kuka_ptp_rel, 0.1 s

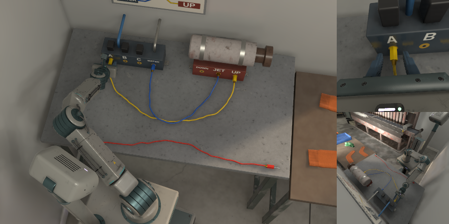R joints -69 61 -45 92 143 7 86, 660 392 913, 76 15 -63, 19 -98 -1, 42. Torso joints 552. Base. Camera -250 -249 2743, 38 14 -91, 33 -94 -1

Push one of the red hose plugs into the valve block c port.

PTP_REL {A1 -0.58, A2 -0.54, A3 -0.35, A4 0.81, A5 0.03, A6 0.10, A7 -0.05}
